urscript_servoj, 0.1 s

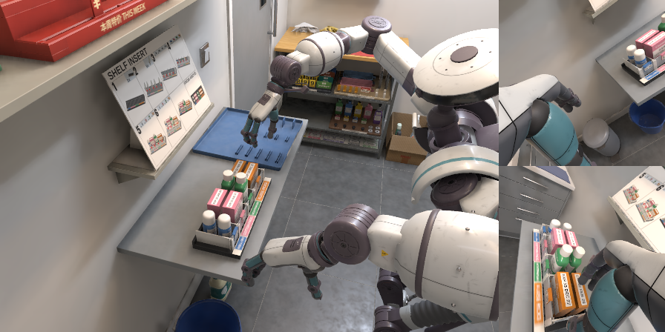R joints 143 53 -108 115 102 -47 1, 678 -99 215, 1 1 -100, 53 85 2, 59, tips 21 19 153, 30 97 155, 5 98 154. L joints 77 129 -46 135 101 -42 21, 438 506 262, 0 0 -100, -100 0 0, 119, tips 22 14 152, 30 -130 154, 6 -130 154. Torso joints 393. Base. Camera 342 1014 972, 26 -75 -61, -95 -33 0
servoj([2.5036, 0.9197, -1.8896, 1.9985, 1.7794, -0.8156, 0.0187]) # right
rq_move(129) # right
set_thumb([0.021, 0.019, 0.153]) # right
set_index([0.030, 0.097, 0.155]) # right
set_middle([0.005, 0.098, 0.154]) # right
servoj([1.3521, 2.2477, -0.7991, 2.3590, 1.7692, -0.7374, 0.3586]) # left
rq_move(0) # left
set_thumb([0.022, 0.014, 0.152]) # left
set_index([0.030, -0.130, 0.154]) # left
set_middle([0.006, -0.130, 0.154]) # left
set_torso([0.393])
set_base([0.000, 0.000, 0.0000])

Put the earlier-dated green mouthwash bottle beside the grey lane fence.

servoj([2.5359, 1.0049, -1.9089, 2.0228, 1.7730, -0.8486, 0.0327]) # right
rq_move(119) # right
set_thumb([0.021, 0.017, 0.153]) # right
set_index([0.030, 0.099, 0.155]) # right
set_middle([0.005, 0.100, 0.154]) # right
servoj([1.3497, 2.2472, -0.7990, 2.3593, 1.7661, -0.7375, 0.3603]) # left
